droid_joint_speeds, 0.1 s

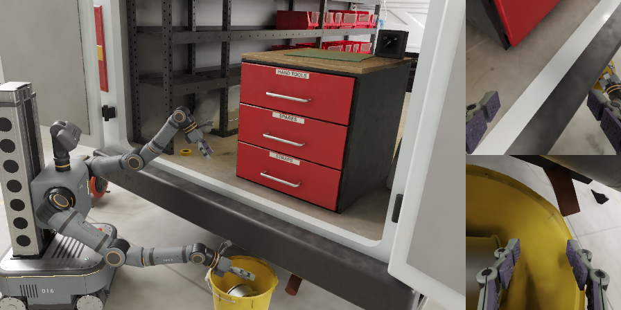R joints 49 9 49 10 -36 136, 835 -308 285, 88 -5 -47, 25 -79 55, 62. L joints 99 -16 44 1 -107 13, 689 36 678, 57 -14 -81, -10 -99 10, 106. Torso joints 30. Camera 614 -1612 1305, 10 93 -35, 100 -9 4

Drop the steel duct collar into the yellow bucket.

[-0.16, 0.02, 0.41, -0.03, -0.25, 0.08, 0.30, 0.00, 0.00, 0.00, 0.00, 0.00, 0.00, 0.00, 0.000]
